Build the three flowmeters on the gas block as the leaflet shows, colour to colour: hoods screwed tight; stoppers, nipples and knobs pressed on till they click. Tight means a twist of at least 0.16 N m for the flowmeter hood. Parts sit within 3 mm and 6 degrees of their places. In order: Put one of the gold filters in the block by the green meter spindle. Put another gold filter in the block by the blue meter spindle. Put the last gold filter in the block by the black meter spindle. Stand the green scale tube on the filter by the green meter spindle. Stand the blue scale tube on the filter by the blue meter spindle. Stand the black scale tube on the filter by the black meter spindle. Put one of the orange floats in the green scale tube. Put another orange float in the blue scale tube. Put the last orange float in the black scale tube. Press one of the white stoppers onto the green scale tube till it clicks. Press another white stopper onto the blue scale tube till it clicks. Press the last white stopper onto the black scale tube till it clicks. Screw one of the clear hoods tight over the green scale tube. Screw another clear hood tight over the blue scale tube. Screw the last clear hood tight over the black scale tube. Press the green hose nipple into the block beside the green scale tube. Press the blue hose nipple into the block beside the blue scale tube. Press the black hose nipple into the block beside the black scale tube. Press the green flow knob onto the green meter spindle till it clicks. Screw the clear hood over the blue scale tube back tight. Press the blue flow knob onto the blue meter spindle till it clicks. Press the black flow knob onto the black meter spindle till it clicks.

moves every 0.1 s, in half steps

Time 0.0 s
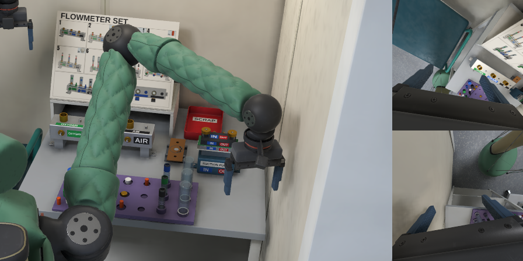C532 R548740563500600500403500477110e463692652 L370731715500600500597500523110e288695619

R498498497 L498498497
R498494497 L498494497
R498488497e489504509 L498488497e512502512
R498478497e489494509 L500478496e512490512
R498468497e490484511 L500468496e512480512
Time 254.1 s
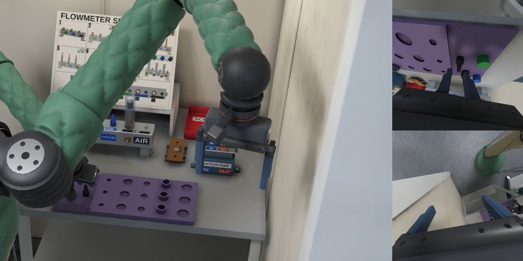C532 R526678491500600500404500529110e497629610 L437805644515581557403500525026e340709685

L496520498
L498508499
hold
hold
L496498498500500500474
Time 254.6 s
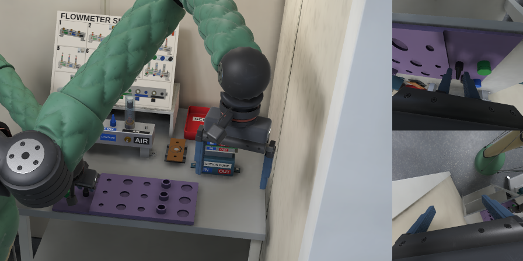C532 R526678491500600500404500529110e497629610 L437808644515581557403500525026e340711685

hold
hold
hold
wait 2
L503476504e502484501
L509454512e498466504
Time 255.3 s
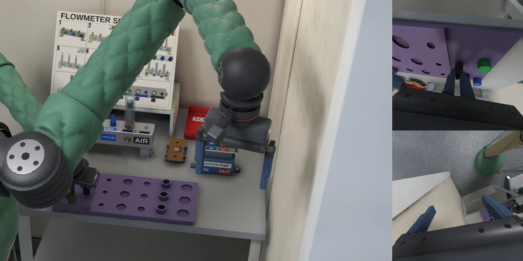C532 R526678491500600500404500529110e497629610 L437806645515581557403500525012e340710685

L527442538500496500500e498458504
L545440563500494500500
L555448578500492500500
L561452584500492500500
L560456586500492500500
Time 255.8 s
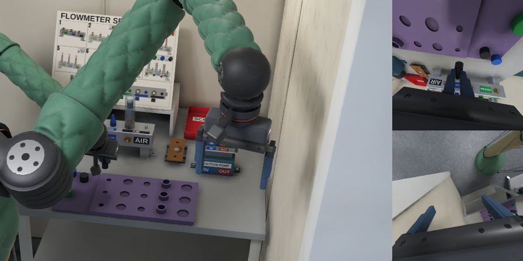C532 R526678491500600500404500529110e497629610 L451792663510581557402499519012e341700685

L560456586501492498500
L558456582501494498500
L557456579501494498500
L559456580501492498500e537490491
L559458583501492498500e543488487
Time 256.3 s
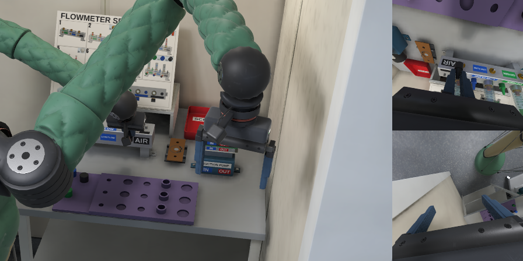C532 R526678491500600500404500529110e497629610 L468781686507582557401500512012e347695683

Re494518515 L555464578501494498500
L546476571500494500500
L529488555
L511510534
L502510517
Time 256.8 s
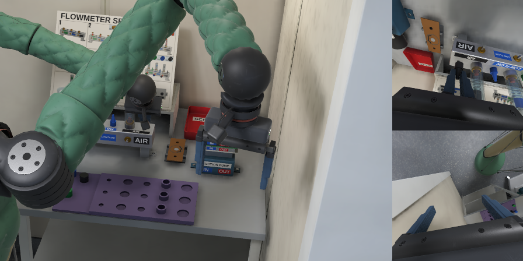C532 R526678491500600500404500529110e497629610 L477779701505582558400500508012e354694681

L498502504501500498500
hold
hold
L499500511
L501502523501500503500
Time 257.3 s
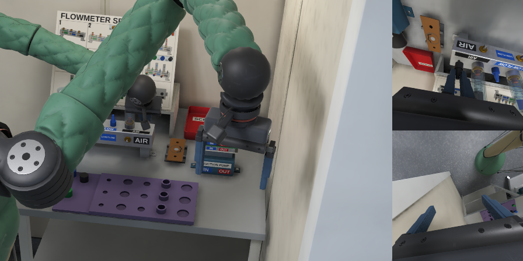C532 R526678491500600500404500529110e497629610 L477780703505581558400500508012e354695681

L500504525
L499504515
L498506508
L497506501
L497506496
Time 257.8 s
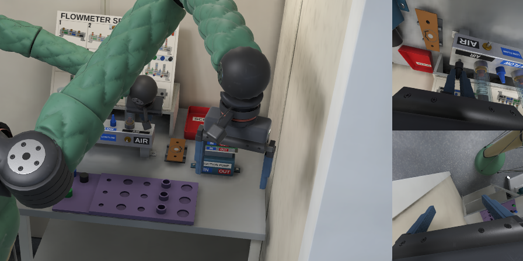C532 R526678491500600500404500529110e497629610 L478782706504581558400499508012e355697681

L497506496
hold
hold
hold
hold
L498504499
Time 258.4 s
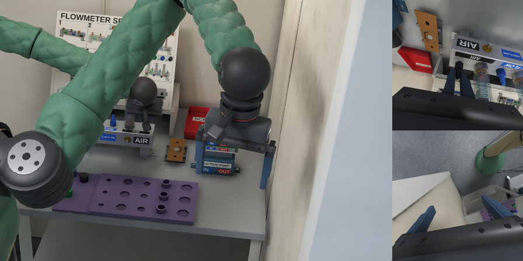C532 R526678491500600500404500529110e497629610 L478783706504581558400499508012e355697681

L498510499
L498516499
L496518498
L496524498
L496532500
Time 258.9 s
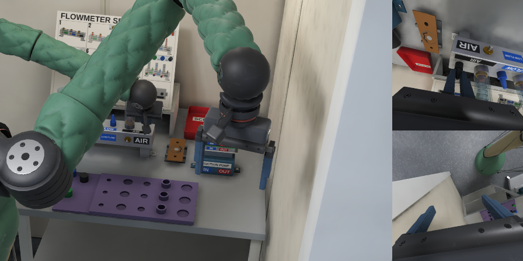C532 R526678491500600500404500529110e497629610 L478785706504580559400499508012e356699681

L498532499
hold
hold
L496520498
L496508500
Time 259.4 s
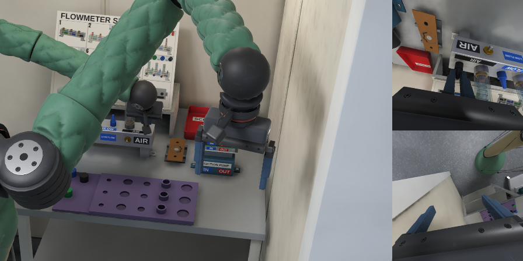C532 R526678491500600500404500528110e497630611 L478785706504580560400499508012e356700681

L496502498
L496500498497500501514
L496498498
hold
hold
